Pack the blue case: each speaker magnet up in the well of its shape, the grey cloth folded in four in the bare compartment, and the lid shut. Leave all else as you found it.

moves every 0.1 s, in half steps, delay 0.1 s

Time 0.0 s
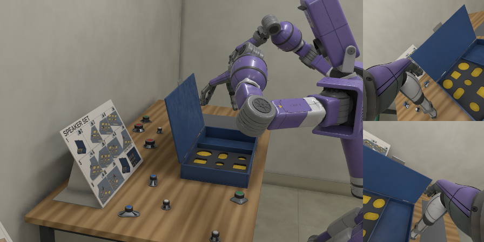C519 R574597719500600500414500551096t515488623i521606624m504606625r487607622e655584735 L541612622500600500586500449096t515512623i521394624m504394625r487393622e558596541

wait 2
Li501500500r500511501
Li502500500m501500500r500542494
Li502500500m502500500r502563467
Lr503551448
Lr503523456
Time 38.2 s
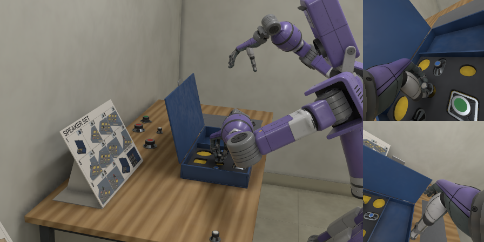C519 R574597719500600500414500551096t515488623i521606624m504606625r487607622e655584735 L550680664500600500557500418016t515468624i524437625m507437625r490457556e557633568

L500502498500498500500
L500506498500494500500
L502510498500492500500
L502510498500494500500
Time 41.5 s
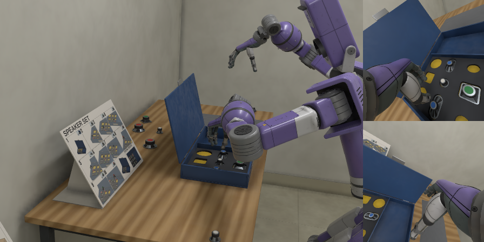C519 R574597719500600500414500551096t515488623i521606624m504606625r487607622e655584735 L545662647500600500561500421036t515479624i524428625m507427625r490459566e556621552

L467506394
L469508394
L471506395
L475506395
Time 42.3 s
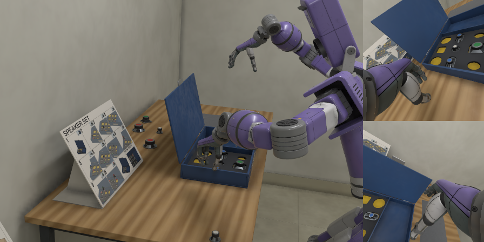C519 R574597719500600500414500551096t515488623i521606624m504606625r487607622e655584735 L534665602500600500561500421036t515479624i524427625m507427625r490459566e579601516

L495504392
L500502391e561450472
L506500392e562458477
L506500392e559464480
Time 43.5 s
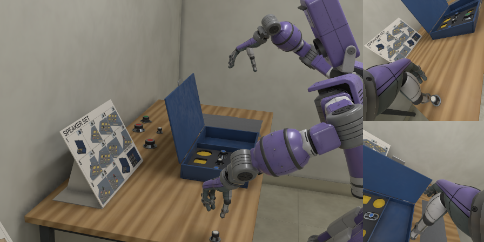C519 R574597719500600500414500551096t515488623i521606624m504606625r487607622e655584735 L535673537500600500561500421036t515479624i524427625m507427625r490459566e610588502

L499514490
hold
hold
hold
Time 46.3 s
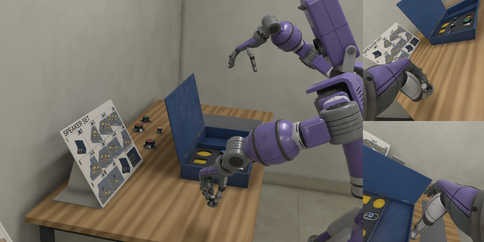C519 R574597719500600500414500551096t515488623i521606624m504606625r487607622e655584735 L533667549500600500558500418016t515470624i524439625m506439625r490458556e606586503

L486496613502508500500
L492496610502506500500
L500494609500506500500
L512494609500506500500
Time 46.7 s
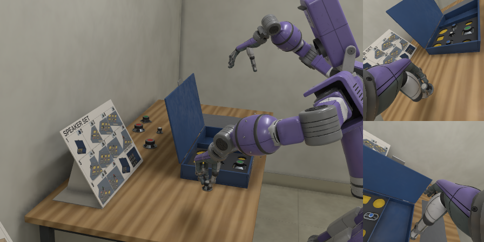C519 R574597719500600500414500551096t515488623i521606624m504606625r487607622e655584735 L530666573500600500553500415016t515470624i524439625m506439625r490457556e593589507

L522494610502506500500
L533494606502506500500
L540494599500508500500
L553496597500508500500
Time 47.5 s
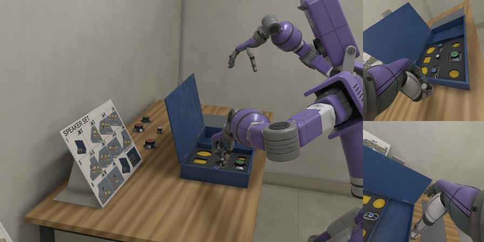C519 R574597719500600500414500551096t515488623i521606624m504606625r487607622e655584735 L549663618500600500544500410015t515469624i524439625m506439625r490457556e573607521

L571508581500508500500
L561534569500506500500
L547560551500504498500
L528568530
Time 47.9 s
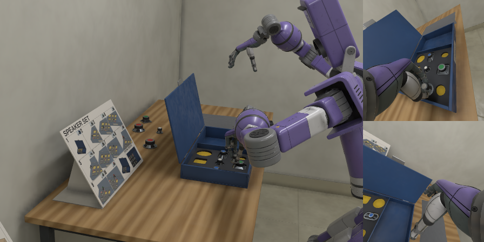C519 R574597719500600500414500551096t515488623i521606624m504606625r487607622e655584735 L561666632499600500540500408015t515469624i524439625m506439625r490457556e564617535

L512562512
L502542500
L500526498
hold
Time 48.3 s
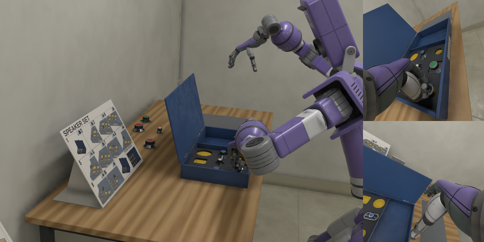C519 R574597719500600500414500551096t515488623i521606624m504606625r487607622e655584735 L565679636500600500539500408015t515469624i524439625m506439625r490457556e564625539

L500504500
hold
hold
hold
L500502500500496500500
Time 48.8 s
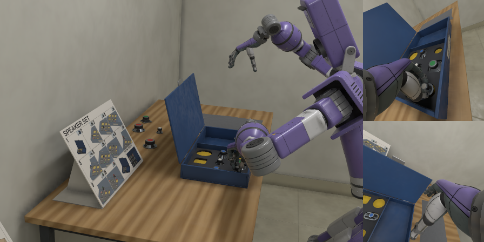C519 R574597719500600500414500551096t515488623i521606624m504606625r487607622e655584735 L565680636500600500539500408015t515469624i524439625m506439625r490457556e565626539

L498506502500492500500
L498508502500490502500
L500510500500492502500
L502512500500494500500
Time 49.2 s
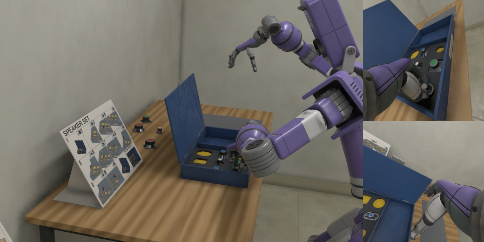C519 R574597719500600500414500551096t515488623i521606624m504606625r487607622e655584735 L565682637500600500544500410015t515469624i524439625m506439625r490457556e565627540

L500512500
L500510500
L500510500
L500508500
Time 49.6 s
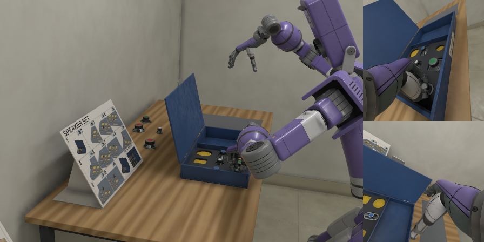C519 R574597719500600500414500551096t515488623i521606624m504606625r487607622e655584735 L565684637500600500546500411015t515469624i524439625m506439625r490457556e565629540

hold
Lt501490497i499506498m500504498
L500500500t500499500i500501500m500501500
Lt500501500i500499500m500499500
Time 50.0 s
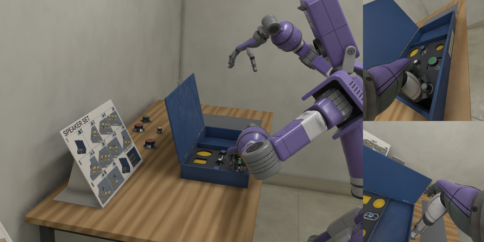C519 R574597719500600500414500551096t515488623i521606624m504606625r487607622e655584735 L565685637500600500546500411016t515470624i525439625m506439625r490457556e566629540

Lt500501500i500498500m500498500
Lt500501500i500498500m500497500
Lt500502500i500497500m500497500
hold
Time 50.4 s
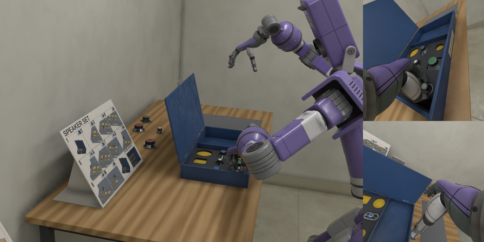C519 R574597719500600500414500551096t515488623i521606624m504606625r487607622e655584735 L565685637500600500546500411021t514472624i525436626m506436625r490457556e566629540

Li500497500m500498500r500501503
Li499498500m500498500r500501505
Lt501500500r500501505
Lr500501506
Lr500501505
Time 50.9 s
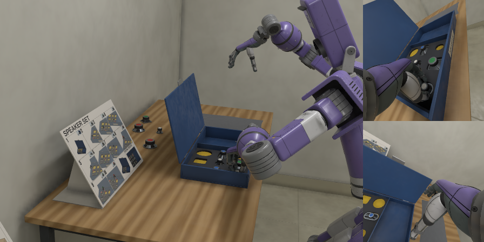C519 R574597719500600500414500551096t515488623i521606624m504606625r487607622e655584735 L565685637500600500546500411025t514474624i524433626m506433625r490459560e566629540

Lr500501504
hold
Lr500500501
hold
R499502496496500501500
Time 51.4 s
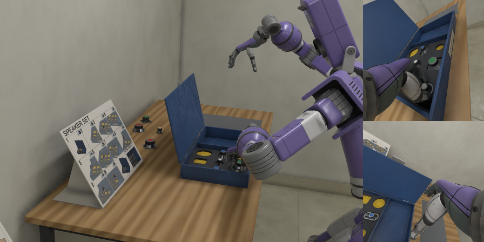C519 R574597719500600500414500551096t515488623i521606624m504606625r487607622e655584735 L565685637500600500546500411026t515474624i524433626m506433625r490460566e566629540

R500504488490500503500
R499506480483498504500e516500504
R498508469477498507500e521498505
R500508462468500510500e523502505
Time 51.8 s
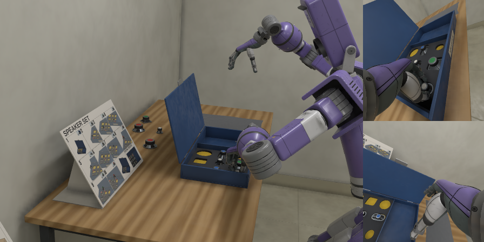C519 R573597716498600491413503550096t515488623i521606624m504606625r487607622e656585736 L565685637500600500546500411026t515474624i524433626m506433625r490460566e566629540

R503510452460500508500e523504505
R504502444452502509500e529504506
R508496434442504510500e535506507
R510490433432506506500e538508505 L500502500
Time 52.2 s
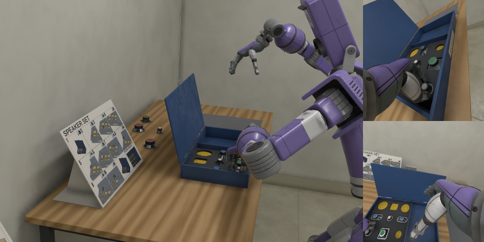C519 R574598705492593465413510549096t515488623i521606624m504606625r487607622e661585737 L565685637500600500546500411026t515474624i524433626m506433625r490460566e566629540

R513476427422510505500e540508506
R516462430413516501500e544508504
R519446438405520498500e552506504
R517432452396524495500e556508502
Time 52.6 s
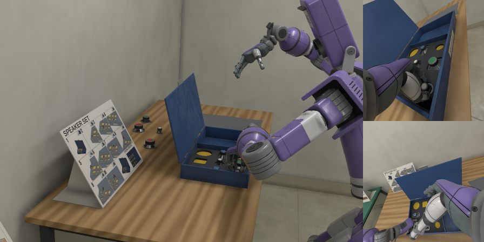C519 R576591687483555418417537542096t515488623i521606624m504606625r487607622e670586738 L565685637500600500546500411026t515474624i524433626m506433625r490460566e566629540

R514420474390528490500e555510500
R510414499383530485500e555512498
R506412527378534480500e555514496
R504420559372536475500e558516492
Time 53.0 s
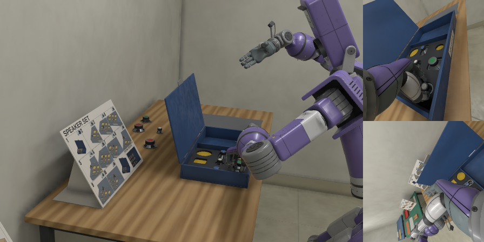C519 R578571682464481409428568514096t515488623i521606624m504606625r487607622e681588738 L565685637500600500546500411026t515474624i524433626m506433625r490460566e566629540

R501438587367538470500e558520492
R502462613367540470500e561518487
R505492632365540468500e557516486
R511526643365542468500
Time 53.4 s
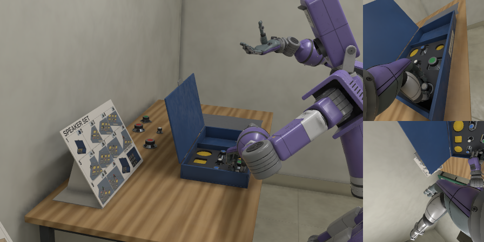C519 R578557705435429473440570461096t515488623i521606624m504606625r487607622e694592737 L565685637500600500546500411026t515474624i524433626m506433625r490460566e566629540

R521562645365544468500
R537592635369544471500
R553622623367546470500
R570636605373548473500
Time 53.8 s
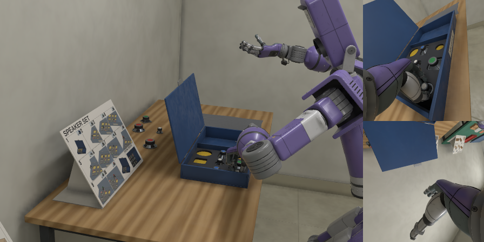C519 R582570735426455549435532431096t515488623i521606624m504606625r487607622e706595733 L565685637500600500546500411026t515474624i524433626m506433625r490460566e566629540

R589642586374550478500
R604640564379552484500e562520465
R613632545382554491500e563520459
R610616522392554494500e557518456
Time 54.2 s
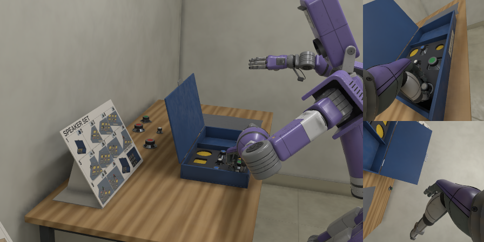C519 R604607756454540579411481458096t515488623i521606624m504606625r487607622e720598726 L565685637500600500546500411026t515474624i524433626m506433625r490460566e566629540

R606602505401554498500
R598590490411552499500
R586572480421546499500
R571554474436540499500
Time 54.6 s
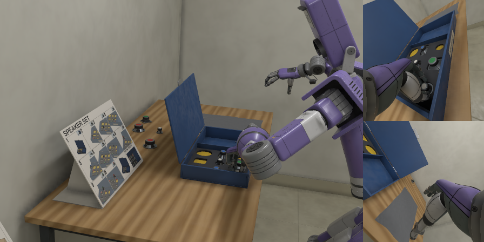C519 R625628756478584550405470508096t515488623i521606624m504606625r487607622e731601715 L565685637500600500546500411026t515474624i524433626m506433625r490460566e566629540

R558544474444536498500
R544532476458528500500
R535524481468522499500
R522516485478514499500e508506489
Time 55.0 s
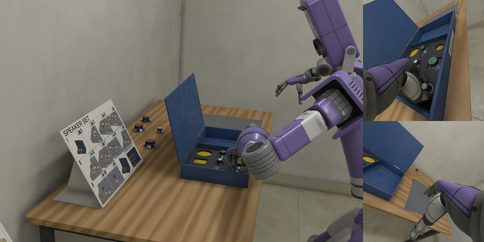C519 R639639748487598514413482545096t515488623i521606624m504606625r487607622e737601709 L565685637500600500546500411026t515474624i524433626m506433625r490460566e566629540

R511506494490506501500
R502502498496502499500
hold
hold
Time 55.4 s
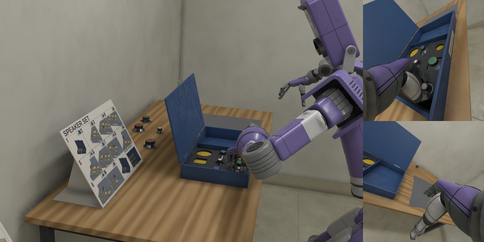C519 R642640746488599507415486551096t515488623i521606624m504606625r487607622e739602707 L565685637500600500546500411026t515474624i524433626m506433625r490460566e566629540

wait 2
Ri501500500m501500500r500484501
Ri502500500r500456492
Ri502500500m502500500r502438465
Rr503453448
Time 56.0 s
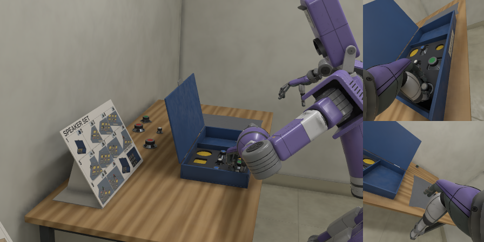C519 R642640747488599507415486550096t515488623i522605624m505606625r487586622e739602707 L565685637500600500546500411026t515474624i524433626m506433625r490460566e566629540

Rr502479458
hold
Rr500499494
Rr500501496 L500498500
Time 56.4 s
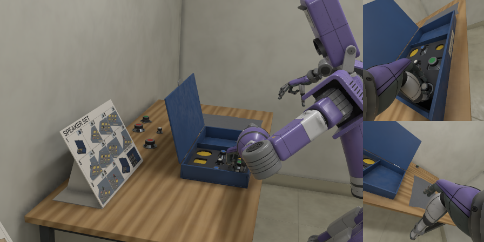C519 R642640747488599507415486550096t515488623i523606624m506606625r490539570e739602707 L565685637500600500546500411026t515474624i524433626m506433625r490460566e566629540

L500484500
L500462500
L500442500
L500430500e484466500
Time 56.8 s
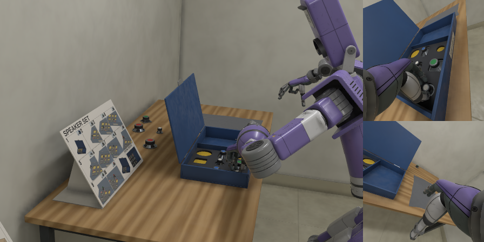C519 R642640747488599507415486550096t515488623i523606624m506606625r490540567e739602707 L565683637500600500546500411026t515474624i524433626m506433625r490460566e565628540

L500424500
L500424500
L500436500
L500450500
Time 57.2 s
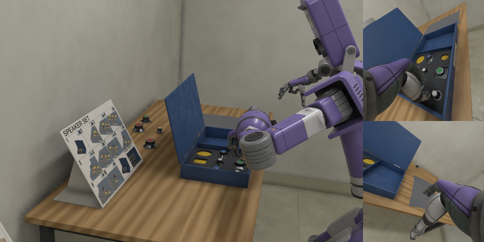C519 R642640747488599507415486550096t515488623i523606624m506606625r490540566e739602707 L565666637500600500546500411026t515474624i524433626m506433625r490460566e562621540

L500472500
hold
hold
hold
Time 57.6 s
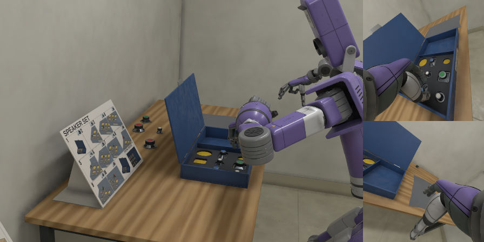C519 R642640747488599507415486550096t515488623i523606624m506606625r490540566e739602707 L565659637500600500546500411026t515474624i524433626m506433625r490460566e561618541

hold
B500498502
B500496505
B500493507
B500491510
B500488512
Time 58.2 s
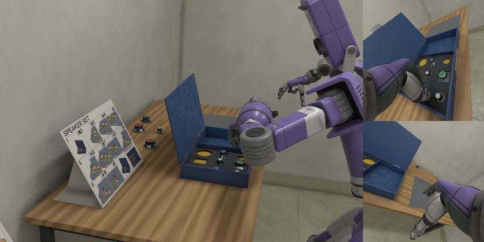C519 R641640747488599507414486549096t515488623i523606624m506606625r490540566e738602709 L565659637500600500547500412026t515474624i524433626m506433625r490460566e562618541

B500486515
B501483517
B501481520
B501479522
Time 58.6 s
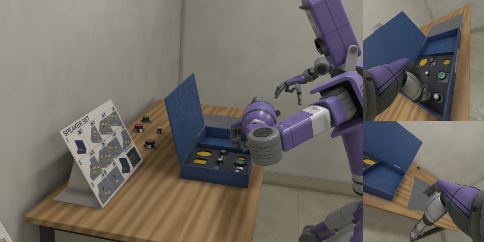C519 R638640751488599506412486546096t515488623i523606624m506606625r490540566e737602717 L567659637500600500551500414026t515474624i524433626m506433625r490460566e568618542

B501477525
B501475527
B500474528
B501471530
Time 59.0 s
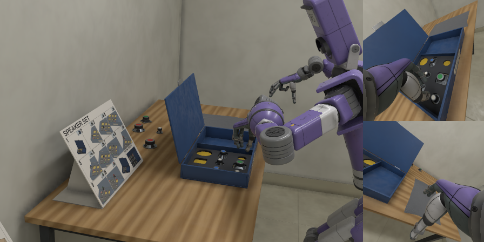C519 R632640758488599505409486539096t515488623i523606624m506606625r490540566e733602731 L570659639500600500557500418026t515474624i524433626m506433625r490460566e578618543

B501469533
B501467535
B501466536
B502465537
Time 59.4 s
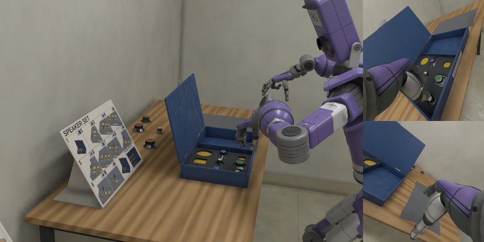C519 R625640764487599504406487532096t515488623i523606624m506606625r490540566e727602748 L573659641500600500563500423026t515474624i524433626m506433625r490460566e591618547

B502464539
B502463539
B502461541
B502461541
